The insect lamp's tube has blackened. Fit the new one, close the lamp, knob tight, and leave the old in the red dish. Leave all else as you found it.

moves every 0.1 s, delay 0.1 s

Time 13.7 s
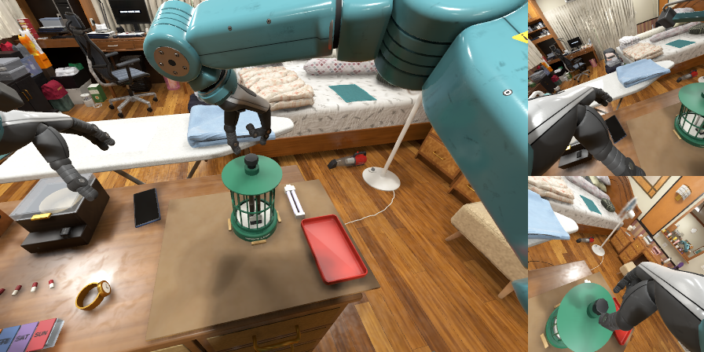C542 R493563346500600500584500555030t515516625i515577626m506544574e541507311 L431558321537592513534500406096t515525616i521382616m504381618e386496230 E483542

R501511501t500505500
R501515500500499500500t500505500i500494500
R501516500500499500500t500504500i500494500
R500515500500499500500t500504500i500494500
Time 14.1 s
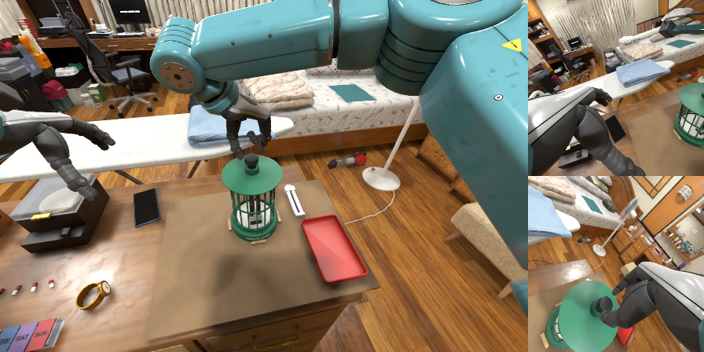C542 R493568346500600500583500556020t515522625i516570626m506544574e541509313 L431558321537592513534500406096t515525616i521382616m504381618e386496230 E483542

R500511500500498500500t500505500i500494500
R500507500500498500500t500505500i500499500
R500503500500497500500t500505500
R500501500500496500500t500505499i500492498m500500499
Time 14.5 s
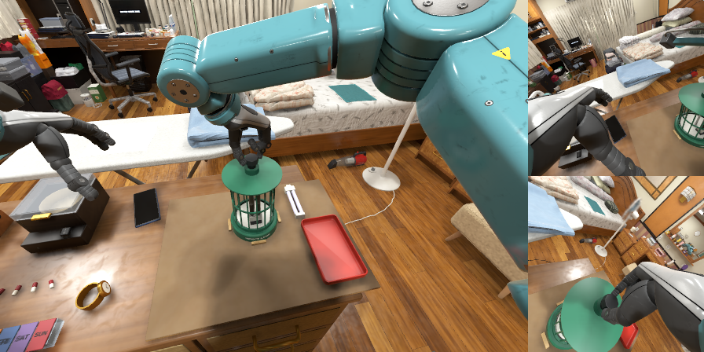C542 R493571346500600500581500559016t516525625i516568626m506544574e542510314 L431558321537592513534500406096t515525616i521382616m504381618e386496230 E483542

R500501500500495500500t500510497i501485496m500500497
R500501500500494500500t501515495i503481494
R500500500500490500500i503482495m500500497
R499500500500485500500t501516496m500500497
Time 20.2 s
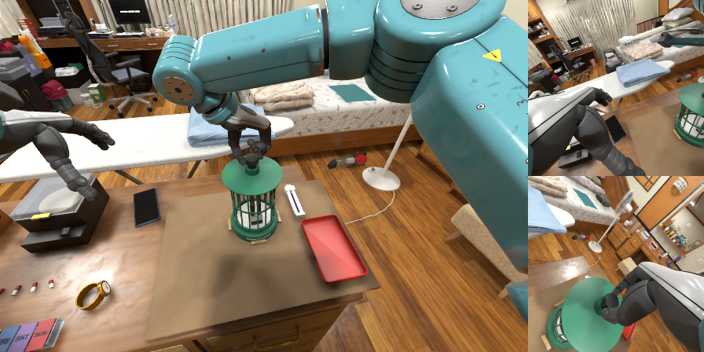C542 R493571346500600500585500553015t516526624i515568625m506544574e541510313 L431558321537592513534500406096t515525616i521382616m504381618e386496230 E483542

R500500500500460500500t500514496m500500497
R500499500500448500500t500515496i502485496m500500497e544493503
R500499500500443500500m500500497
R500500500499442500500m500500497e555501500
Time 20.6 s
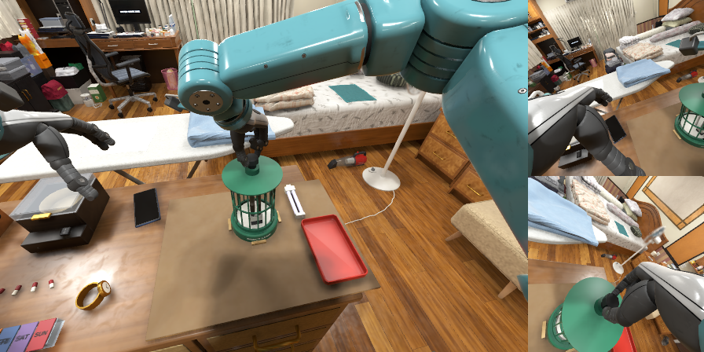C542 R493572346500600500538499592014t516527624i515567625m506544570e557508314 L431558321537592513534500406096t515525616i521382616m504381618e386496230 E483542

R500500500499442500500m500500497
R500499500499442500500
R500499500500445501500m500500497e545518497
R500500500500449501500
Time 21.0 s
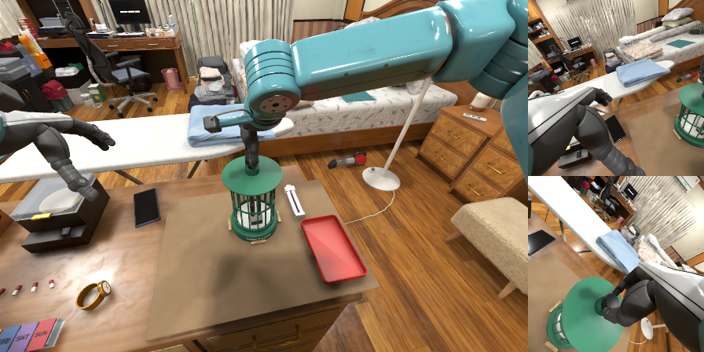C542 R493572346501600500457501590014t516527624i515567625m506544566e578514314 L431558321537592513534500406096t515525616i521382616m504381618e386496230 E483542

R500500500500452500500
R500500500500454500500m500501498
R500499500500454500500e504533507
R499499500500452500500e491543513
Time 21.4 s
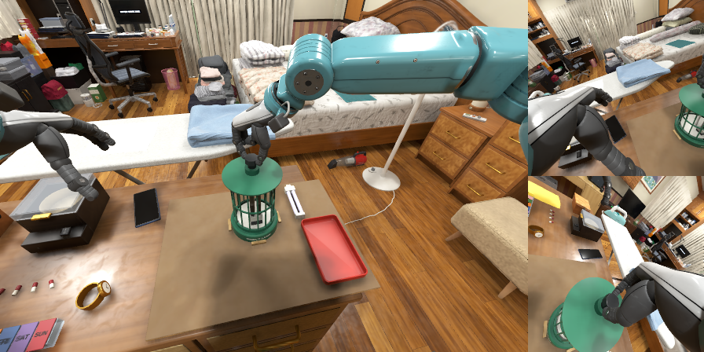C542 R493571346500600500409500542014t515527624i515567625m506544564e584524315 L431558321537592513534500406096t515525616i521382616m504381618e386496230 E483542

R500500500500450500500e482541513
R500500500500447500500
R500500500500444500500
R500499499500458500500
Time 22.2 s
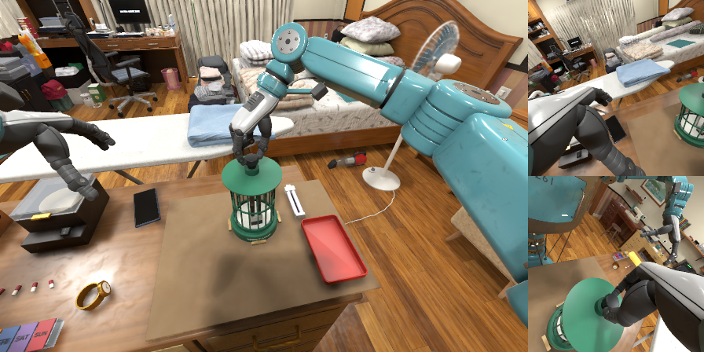C542 R493571346500600499416499446014t515527624i515567625m506545563e567537321 L431558321537592513534500406096t515525616i521382616m504381618e386496230 E483542

R500500500501506500500t500506499i501494499
R500499500500517500500t500499500i500501500e517496497
R500500500500530500500
R501500500500542500500t501499500i500502500
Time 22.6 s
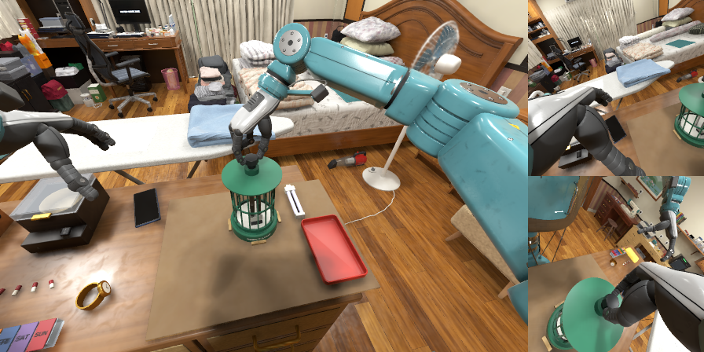C542 R493571346500600500408500461016t514526624i515568625m506545563e574536320 L431558321537592513534500406096t515525616i521382616m504381618e386496230 E483542

R501500500500550500500t501498500i500502500
R500500500500551500500t501497500i500503500e524479490
R500500500500549500500
R500499499500548501500t500498500m500500501
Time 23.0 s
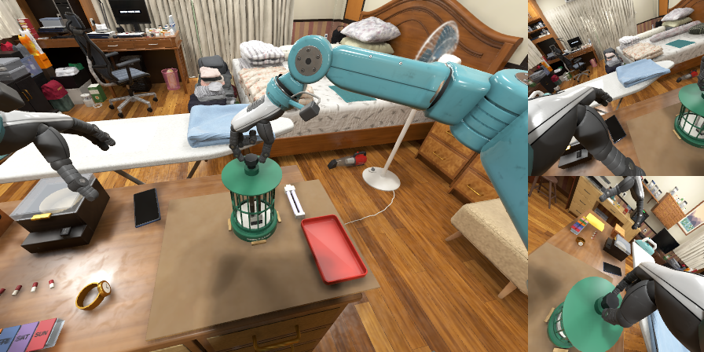C542 R493571346501600500404501528020t515524624i515572625m506545563e584529316 L431558321537592513534500406096t515525616i521382616m504381618e386496230 E483542

R499500500500549501500t500498500m500499505e494490500
R499500500500550501500m500500506
R499499501500554500500m500500506
R499499501500557500500m500500506
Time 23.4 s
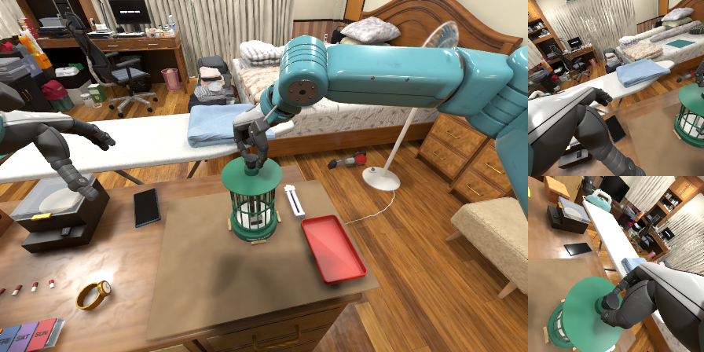C542 R493572346500600500446500584022t515522624i515572625m506544568e578524317 L431558321537592513534500406096t515525616i521382616m504381618e386496230 E483542

R499500500500559500500m500499505e451484505
R500500500500560500500
R500500500500560499500e443479496
R500501499500560499500m500500501e440469487
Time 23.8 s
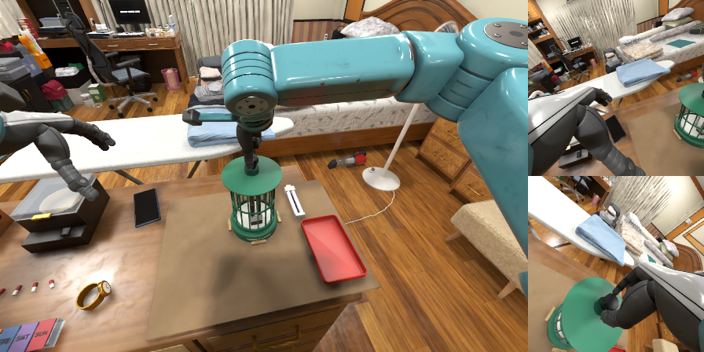C542 R493572346499600500527501596022t515521624i515573625m507543573e557518318 L431558321537592513535500406096t515525616i521382616m504381618e386496230 E483542

R500499500501560499500e444475484
R500499500500557500500e450490486
R499499500500538500500
hold
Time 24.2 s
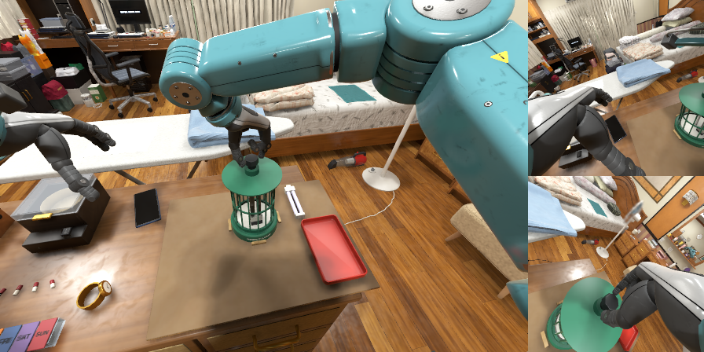C542 R493571346500600500589500546022t515521624i515573625m507543574e537511313 L431558321537592513535500406096t515525616i521382616m504381618e386496230 E483542

hold
hold
Rt500502500i500498500
R500501500500498500500t500505500i500495500
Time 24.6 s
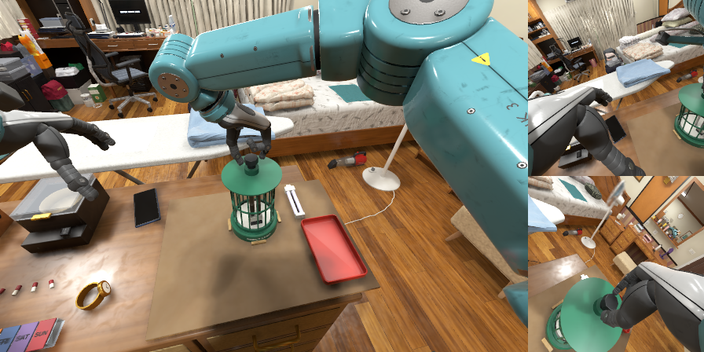C542 R493571346500600500591500541022t515521624i515573625m507543574e537511313 L431558321537592513534500406096t515525616i521382616m504381618e386496230 E483542

R500500500500497500500
R500500500500497500500t500504500i500495500
R500500500500496500500t500499500i500495500
R500500500500493500500t500502499i500497499e505495499
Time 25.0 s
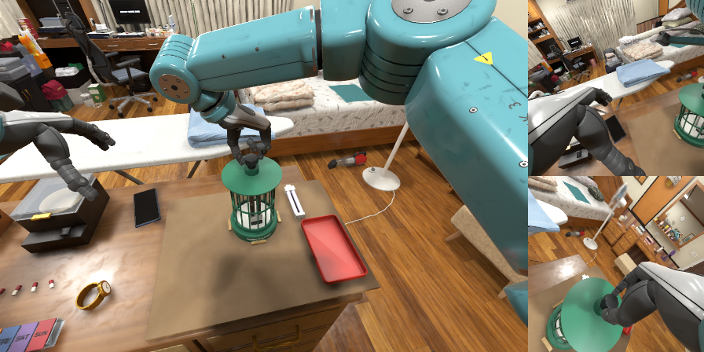C542 R493571346500600500590500544016t515525624i515568626m507543574e538511313 L431558321537592513534500406096t515525616i521382616m504381618e386496230 E483542

R500500500500484500500t500508498i501492498m500500498
R500500500500474500500t501515496i502487496m500500497
R500500500500460501500t501516496i502486496e532490502
R500499500500448501500i502485496m500500497
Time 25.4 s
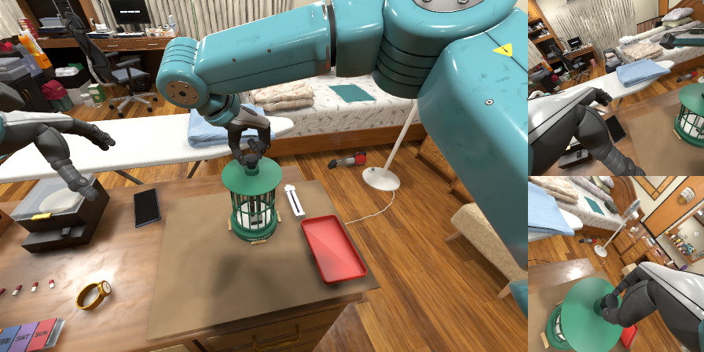C542 R493572346500600500574500568014t516526624i515567625m507543572e546508313 L431558321537592513534500406096t515525616i521382616m504381618e386496230 E483542

R500499500500442500500m500500497e551495502
R500500500500441500500t500514497m500500497
R500500500499441500500m500500497e555509500
R500500499499442500500
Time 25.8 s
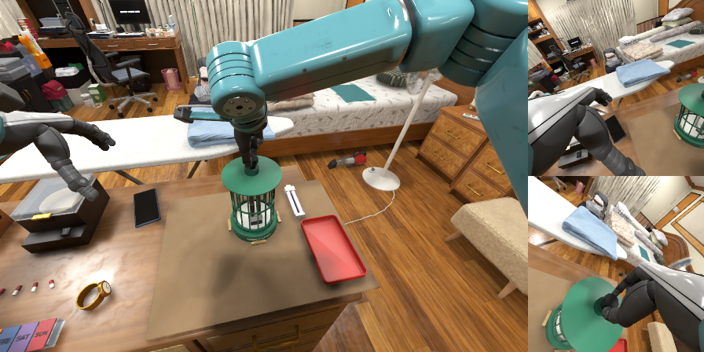C542 R493572346500600500499500600014t516527624i515567625m507544569e568508314 L431558321537592513534500406096t515525616i521382616m504381618e386496230 E483542

R500500499500445500500m500500497
R500500499500448500500e533520499
R500500500499452500500m500500497
R500500500499454501500
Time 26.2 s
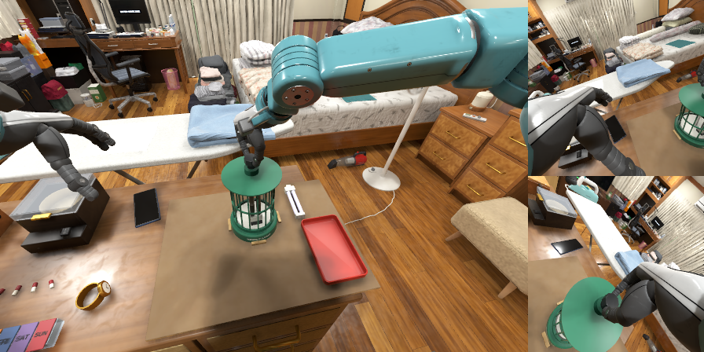C542 R493571346501600501429500570013t516527624i515567625m507544565e582516313 L431558321537592513534500406096t515525616i521382616m504381618e386496230 E483542

R500500500499455501500e506531508
R500500500500453500500m500501499e494544513
R500500500500450500500e482550515
R500500500500447500500
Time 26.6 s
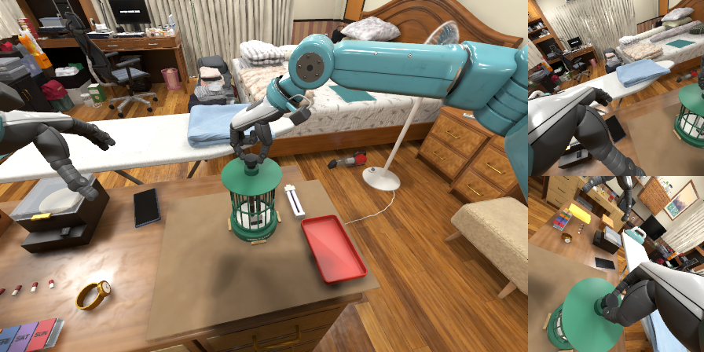C542 R493571346500600500401500511014t515527624i515567625m507544564e581533318 L431558321537592513535500406096t515525616i521382616m504381618e386496230 E483542

R500500500500443500500
R500500499501456500500
R500500499500478500500
hold
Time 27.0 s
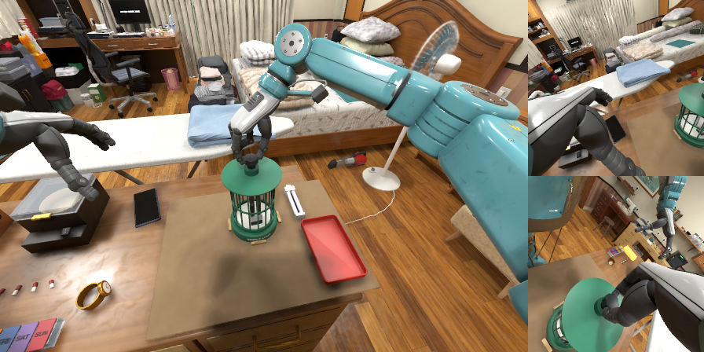C542 R493571346499600499415499447014t515527624i515567625m507544563e567538321 L431558321537592513535500406096t515525616i521382616m504381618e386496230 E483542

hold
R500500500501500500500
Rt501513496m500501499
R501500500500501500500t500506498i501493498
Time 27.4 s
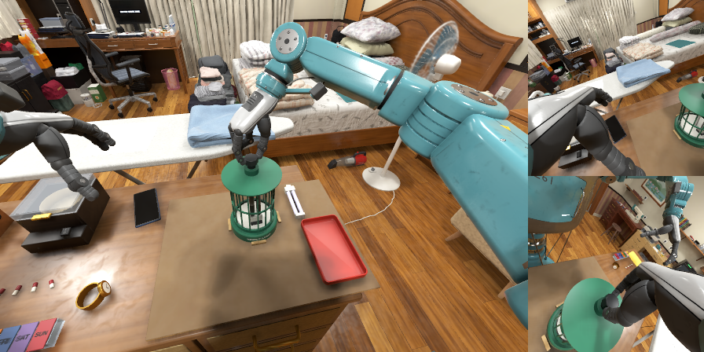C542 R493571346500600500416500445014t515527624i515567625m507545563e567537321 L431558321537592513534500406096t515525616i521382616m504381618e386496230 E483542

R501500499500503500500t499500500i500501500m500499500
R501500500500513500500t500499500m500499501
R500500500500525500500t500499500i500502500
R500500500500538499500t501498500i500502500
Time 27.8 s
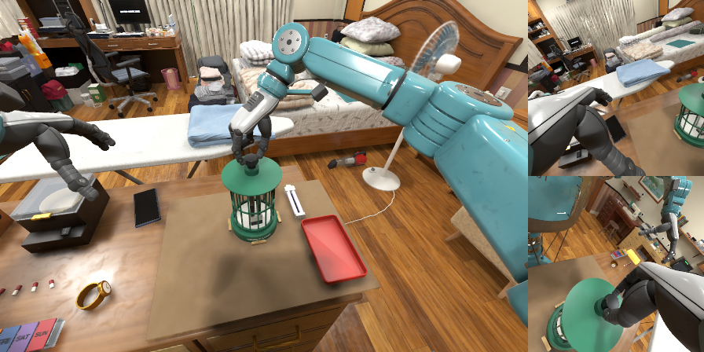C542 R493571346500600500410500457017t514525624i515569625m507544563e572538321 L431558321537592513534500406096t515525616i521382616m504381618e386496230 E483542

R500499500500548500500t501497500i500503500e536489490
R500499500501552500500t501496500i500503500
R500499499500551501500
R500500500500550501500m500499505
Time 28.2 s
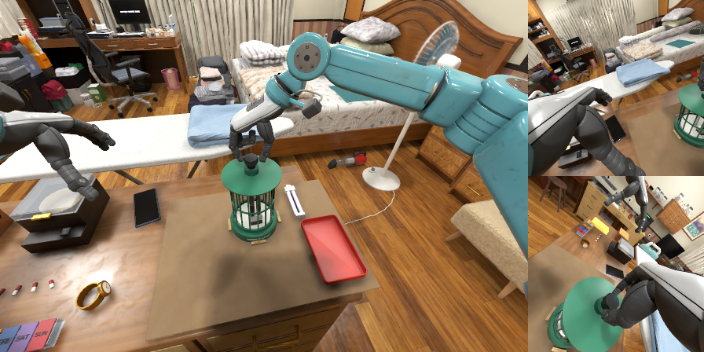C542 R493571346501600501403501523021t515522624i515572625m507544563e583532317 L431558321537592513534500406096t515525616i521382616m504381618e386496230 E483542

R500500500500551501500m500499507
R499500500500552500500m500499507e484491504
R499499500500555500500m499500506
R499500501500558501500
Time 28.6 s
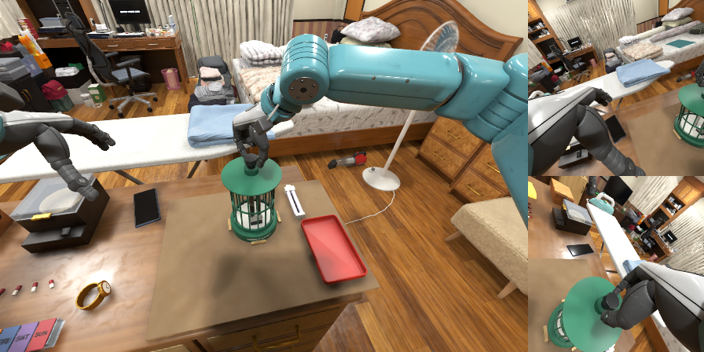C542 R493571346501600500443501582022t515521624i515573625m507543570e578527318 L431558321537592513534500406096t515525616i521382616m504381618e386496230 E483542

R499500501500560500500e452483506
R500500501500560500500m500501502e446482503
R500499500500560499500e444476496
R500500499500560499500e442467488
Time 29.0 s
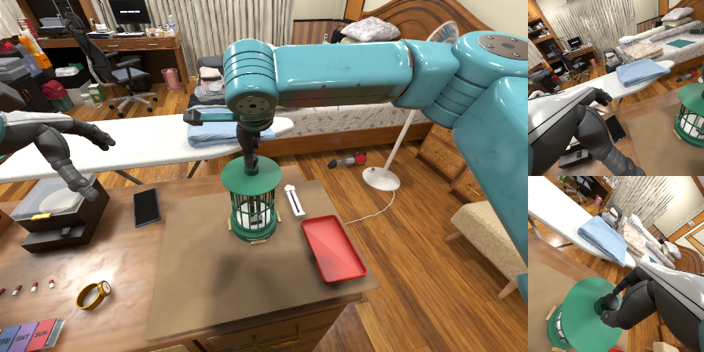C542 R493571346499600500524501597023t515521624i515573625m506543574e558520319 L431558321537592513535500406096t515525616i521382616m504381618e386496230 E483542

R500499500500561499500e442469483
R500499500501560499500e447481482
R499499500501542500500e462491487
R499500500500519500500
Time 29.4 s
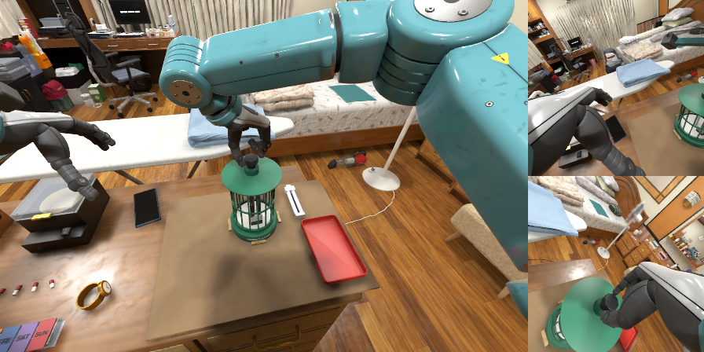C542 R493571346500600500589500546023t515521624i515573625m506544574e537511312 L431558321537592513535500406096t515525616i521382616m504381618e386496230 E483542

hold
R501500499500500500500
R500500500
Ri500499500
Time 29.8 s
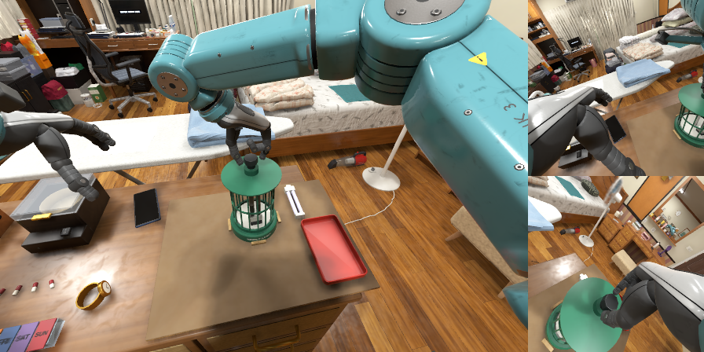C542 R493571346500600500593500538023t515521624i515573625m506544574e536511312 L431558321537592513534500406096t515525616i521382616m504381618e386496230 E483542

R500500500500499500500t500504500i500495500
R500500500500498500500
R499500500500497500500t500504500i500495500
Rt500503500i500495500
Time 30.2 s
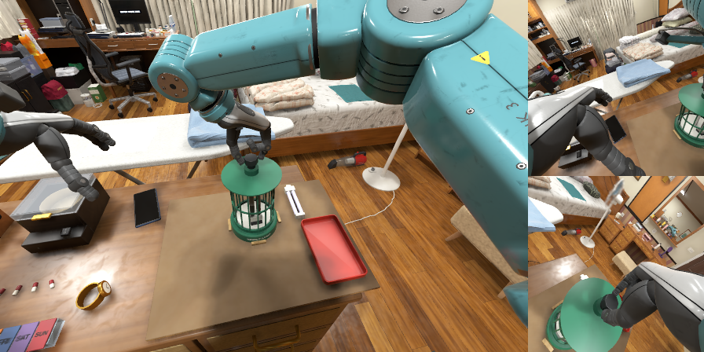C542 R493571346500600500592500540017t515524624i515569625m506544574e536511312 L431558321537592513534500406096t515525616i521382616m504381618e386496230 E483542

R500500500500496500500t500503500i500495500
R500500500500494500500i500499500
R500500500500487500500t500503499i501494498
R500500500500478500500t501509498i502489497m500500497
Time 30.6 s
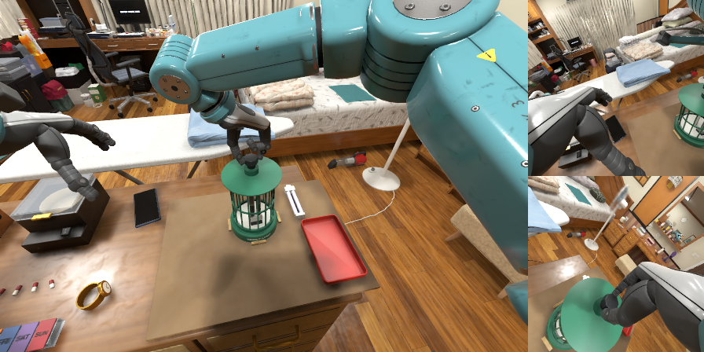C542 R493571346500600500587500549016t515525624i515568626m506544574e538510312 L431558321537592513534500406096t515525616i521382616m504381618e386496230 E483542

R500500500500464500500t501515496i503483495
R500500500500451501500m500500497e540489502
R500500500499443501500m500500497
R500499499499440500500m500500497e554498501
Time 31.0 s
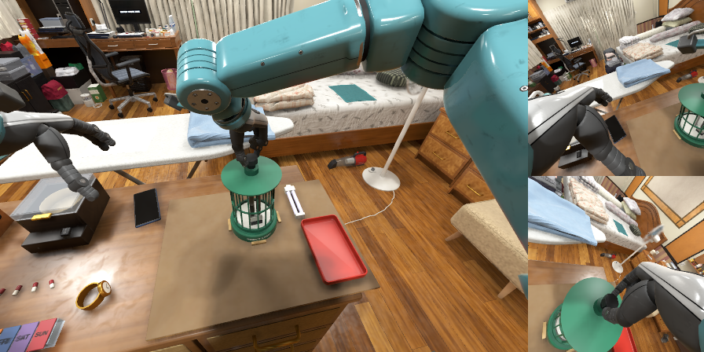C542 R493571346500600500539500592014t516527624i516567625m506544571e554506313 L431558321537592513534500406096t515525616i521382616m504381618e386496230 E483542

R499500499500440500500m500500497
R499500499500441500500m500500497
R500500499500443500500e548518499
R500500500500447500500m500500497
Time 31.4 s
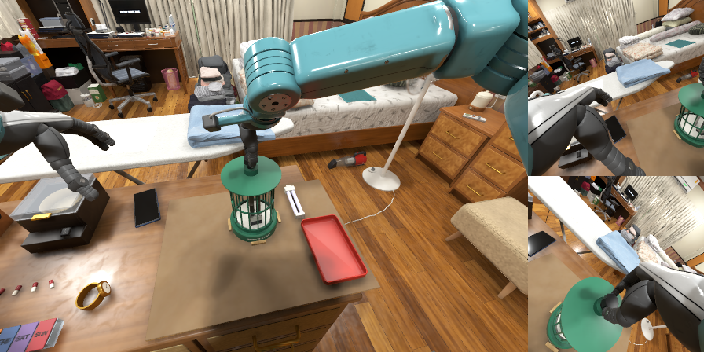C542 R493571346500600500457500590014t516527624i516567625m506544567e575511313 L431558321537592513534500406096t515525616i521382616m504381618e386496230 E483542

R500500499499450500500
R500500500499453500500m500500497
R500500500500455501500
R500500500500454500500e500539510
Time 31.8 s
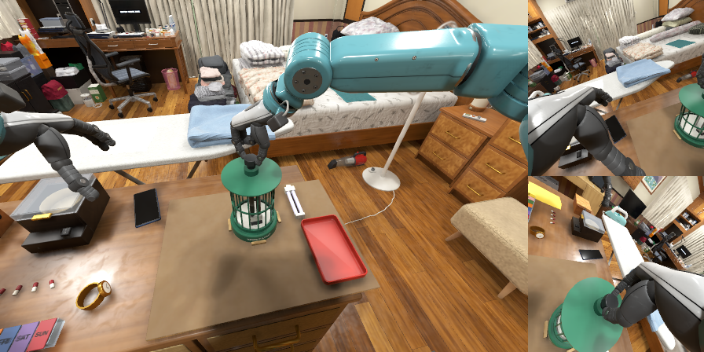C542 R493571346500600500409500542014t516527624i516567625m506544564e584521314 L431558321537592513534500406096t515525616i521382616m504381618e386496230 E483542

R500500500500452500500m500501499e487551515
R500500500500449500500
R500500499500445500500
R500499499500448500500
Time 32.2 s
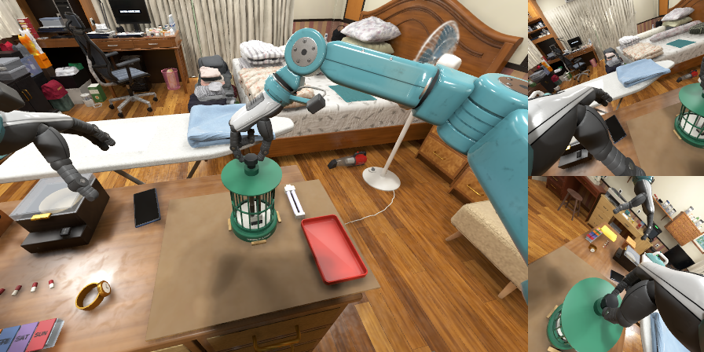C542 R493571346500600500404500471014t516527624i516567625m506545563e574536320 L431558321537592513535500406096t515525616i521382616m504381618e386496230 E483542

R500499499500468500500
hold
hold
R501500499501500500500
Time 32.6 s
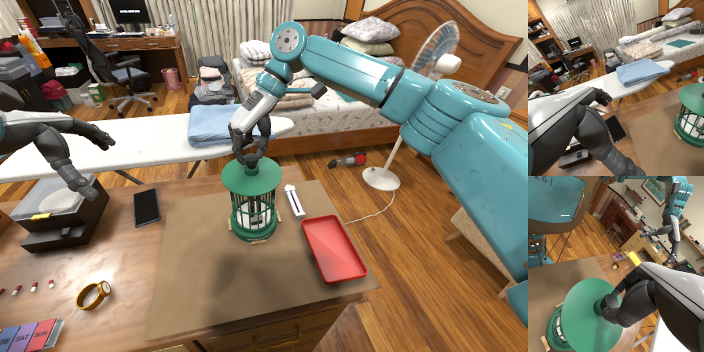C542 R493571346500600499416500446014t516527624i516567625m506545563e567537321 L431558321537592513534500406096t515525616i521382616m504381618e386496230 E483542

R500500500
hold
Rt501509498i501490498
R500500499500502500500t500502500i500498500
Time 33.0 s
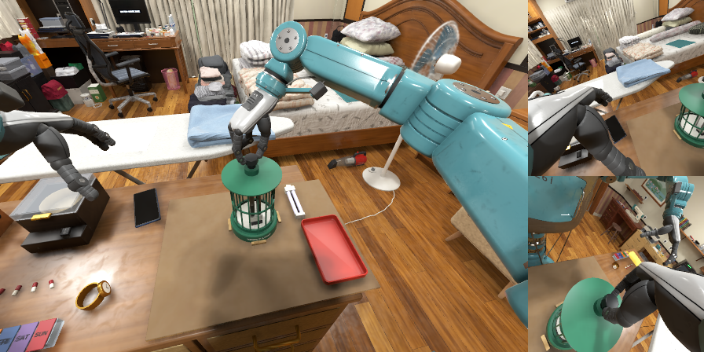C542 R493571346500600500416500446015t516526624i516567625m506545563e567537321 L431558321537592513534500406096t515525616i521382616m504381618e386496230 E483542

R500500499500508500500t500499500i500501500
R501500500500520500500t500499500i500501500
R501500500500533500500t501499500i500502500
R501500500500544500500t501498500i500502500
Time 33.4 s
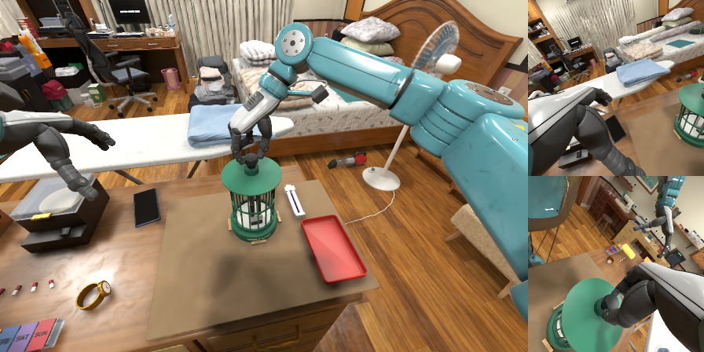C542 R493571346500600500405500470018t515524624i516569626m506545563e574537320 L431558321537592513534500406096t515525616i521382616m504381618e386496230 E483542

R500500500500549500500t501497500i501503500
R500499500500550500500t500498500e522481491
R499499500500550501500
R499500499500549501500t500499500i500501500m500499505
